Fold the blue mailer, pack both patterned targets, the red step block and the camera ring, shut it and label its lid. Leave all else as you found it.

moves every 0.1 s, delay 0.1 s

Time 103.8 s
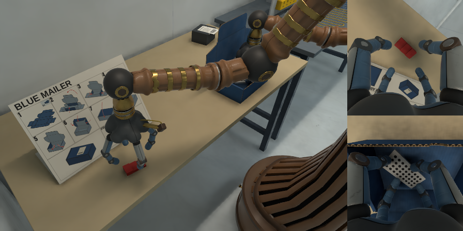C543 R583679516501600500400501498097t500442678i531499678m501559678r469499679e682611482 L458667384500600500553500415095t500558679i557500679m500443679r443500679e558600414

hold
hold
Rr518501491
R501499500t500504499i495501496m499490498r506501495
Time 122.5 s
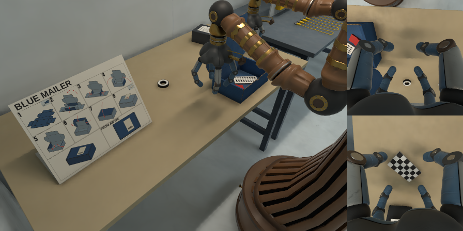C543 R600674595500600500406500467120t500430679i570500679m500569679r430500679e679600527 L531651461501600501502501400081t500550679i551500679m500450679r450500679e600611388

R500505499 L456506515
R501504499 L460508525
R501503500 L464509532
R501503499 L467510535
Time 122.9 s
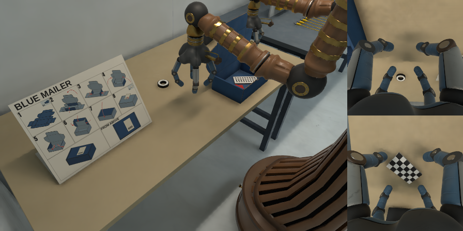C543 R600677595500600500406500467120t500430679i570500679m500569679r430500679e679600527 L512654469501600500502500400081t500550679i551500679m500450679r450500679e593610406

R501503499 L469511537
R501503499 L470511539
R500503499 L471510540e479484545
R500503499 L471510540e478481544
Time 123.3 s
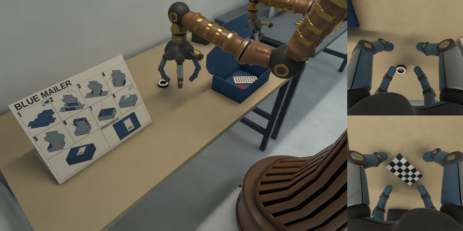C543 R600679596500600500406500467120t500430679i570500679m500569679r430500679e679600527 L498659485501600500502500400081t500550679i551500679m500450679r450500679e584605426

R501503499 L471510540
R501503499 L470510539
R501503498 L472510537
R500503499 L477508532
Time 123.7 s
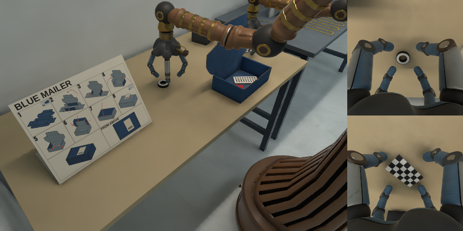C543 R600680596500600500406500467120t500430679i570500679m500569679r430500679e678600527 L486664500501600499502499400081t500550679i551500679m500450679r450500679e573596443

L487503519
hold
hold
L502499500
